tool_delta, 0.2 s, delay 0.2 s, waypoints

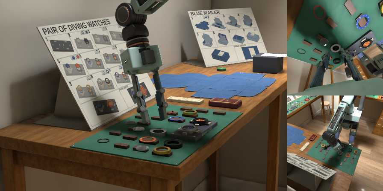R 20 343 1245, 20 92 -34, 88 -1 48, 42. Base. Camera 399, 0 23 97, 100 2 0

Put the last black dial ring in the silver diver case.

R513403498525476542500 B500500500
